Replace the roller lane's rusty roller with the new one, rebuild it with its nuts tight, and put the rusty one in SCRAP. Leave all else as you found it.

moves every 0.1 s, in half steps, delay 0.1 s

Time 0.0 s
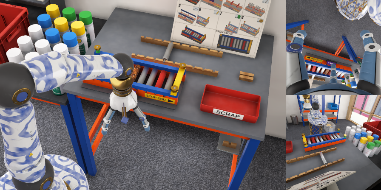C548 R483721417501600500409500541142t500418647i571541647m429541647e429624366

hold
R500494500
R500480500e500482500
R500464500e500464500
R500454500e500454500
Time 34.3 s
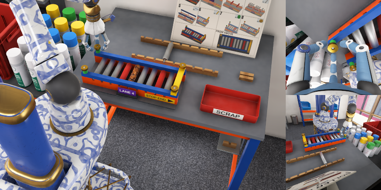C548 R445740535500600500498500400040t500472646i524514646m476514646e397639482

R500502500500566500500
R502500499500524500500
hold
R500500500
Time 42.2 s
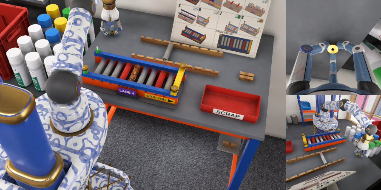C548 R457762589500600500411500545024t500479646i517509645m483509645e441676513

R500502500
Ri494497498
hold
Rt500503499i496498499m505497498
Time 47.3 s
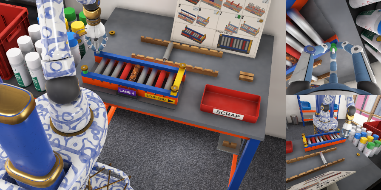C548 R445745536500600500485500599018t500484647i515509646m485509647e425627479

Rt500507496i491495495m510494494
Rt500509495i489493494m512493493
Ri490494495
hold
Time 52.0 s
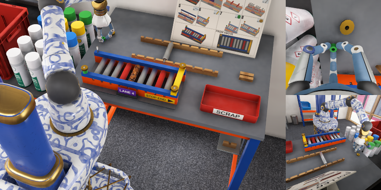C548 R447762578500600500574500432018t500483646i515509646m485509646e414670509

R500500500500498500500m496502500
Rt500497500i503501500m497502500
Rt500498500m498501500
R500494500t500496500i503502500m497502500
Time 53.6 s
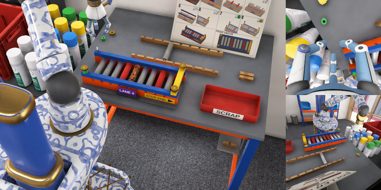C548 R444738559500600501530501405040t500472647i524514647m476514647e402648494

R481484397497570499500
R481486390497576499500e449468431
R480490385497578499500e446476428
R479492384497578499500e448480424
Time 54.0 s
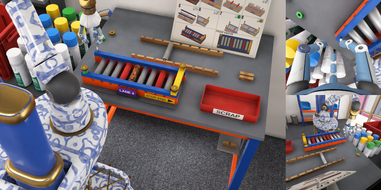C548 R441734538500600501479501402040t500472647i524514647m476514647e393639479

R481494383496578501500e431508433
R483496389496574501500e406548450
R483500410496564498500e405572467
R487504431497548499500e416590489
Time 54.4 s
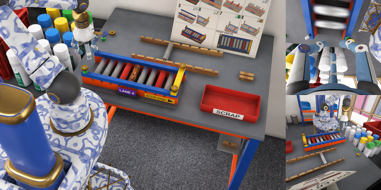C548 R437733513499600501430500429040t500472647i524514647m476514647e378640465

R493506457497528499500e443578505
R497506478497514499500e470550509
R499504491e491522508
R501502497
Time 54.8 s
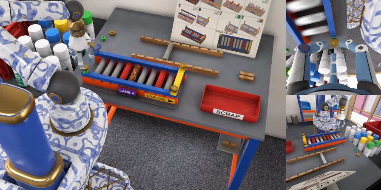C548 R435734503500600501415501448040t500472647i524514647m476514647e365655463

hold
hold
hold
R500514500
R500526500
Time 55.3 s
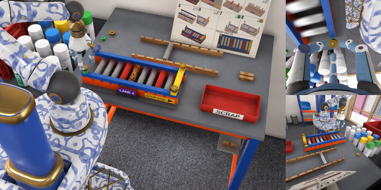C548 R435734502500600500414500448040t500472647i524514647m476514647e365656463

R499528498
R499520498
R500514500
R500512500
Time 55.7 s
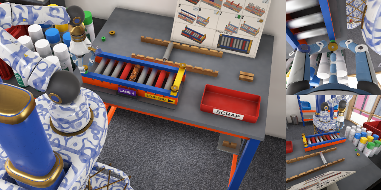C548 R435739502500600500414500448040t500472647i524514647m476514647e365657465

R500508500
hold
hold
hold
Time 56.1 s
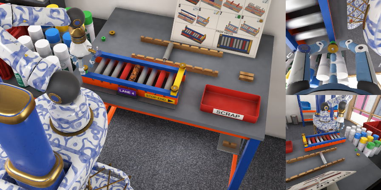C548 R435741502500600500414500448040t500472647i524514647m476514647e365658465

Rt500506500i495497500m504497500
hold
Rt500506500i495497500m504497500
Rt500505500i496498500m505498500
Rt500503499i498499499m502499499
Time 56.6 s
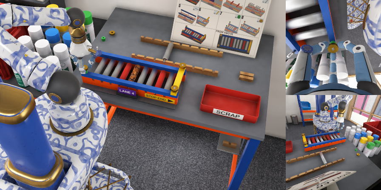C548 R435741502500600500414500448029t500478647i519511647m480511647e365658465

Rt500506497i494497497m506497497
Rt500509496i490494495m510494495
Rt500510496i490494495m511494495
R500498500500474500500t500508496i492496496m508495496
R500498500500428500500t500506497i494497497m506497497
R499498498501396502500i494496497m507497497
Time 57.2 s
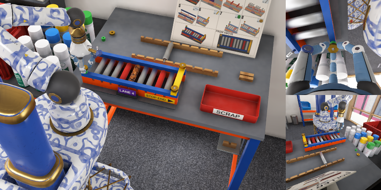C548 R435741502500600500418500443024t500479646i516510646m482510646e365657465

R499498498501386502500t500507497i493494496m509497496e526452485
R499498498500384500500t500509497i492493496m510497496
R499498498500384500500t500509496i491493495
R502498499500384500500
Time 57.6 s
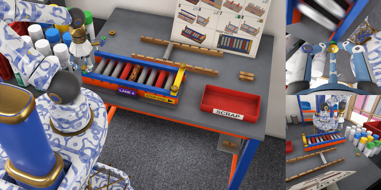C548 R435741502500600500484500401024t500479646i517510646m482509645e371647463

R502498499500384500500
R499498498501384502500e545450481
R499498498501384502500
R499498498501384502500
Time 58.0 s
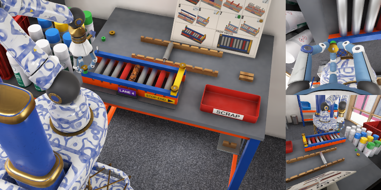C548 R435741502500600500564500423024t500479646i517510646m483509646e380636460

R501498497500386500500
R501498497500384500500
R499498498501384502500e562460485
R499498498501384502500
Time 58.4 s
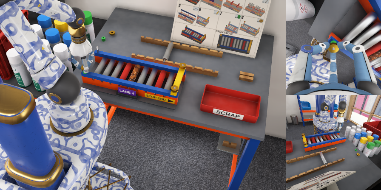C548 R435741502500600500600500496024t500480646i518510646m483510645e393626456

R502498499500386500500
R502498499500384500500
R499498498500386500500t500507497i489491494
R499498498501386502500e546484493
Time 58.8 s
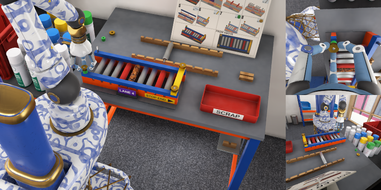C548 R435741502500600500568500574024t500481646i517511646m483510645e406619454

R499498498499384503500
R499498498498386501500
R501498497500386500500i490491494m510496495
R499498498500386500500
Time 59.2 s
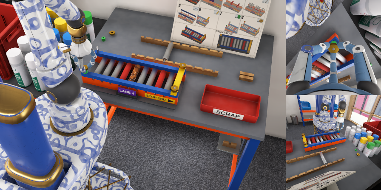C548 R435741503500600500490500599024t500481645i517511646m482510646e416616453

R501500497500386500500
R501500497498386501500
R501498497498386501500e513498498
R501498497500386500500
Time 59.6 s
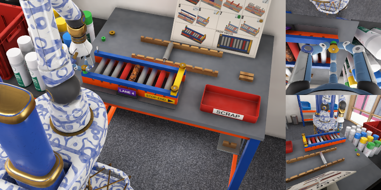C548 R435741503500600500419500558024t500481646i517511645m482510645e422615452

R501498497500384500500
R501500497498386501500
R501500497498386501500i491490495m512497495
R499498496500384500500
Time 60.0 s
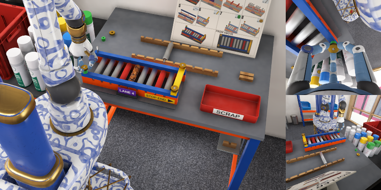C548 R435741503500600500402500478024t500480646i516510645m482510645e425615452

R499498496501384502500
R501500497498410501500
R502500496498456501500
R501500497500488500500
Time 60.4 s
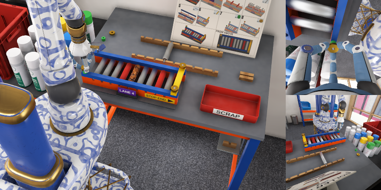C548 R435741503500600501442500419024t500480646i517509646m483509645e427615452

hold
hold
R502500499498510501500t500504499i495496498m505499498
R502498499498520501500t500501500i499500500m499500500
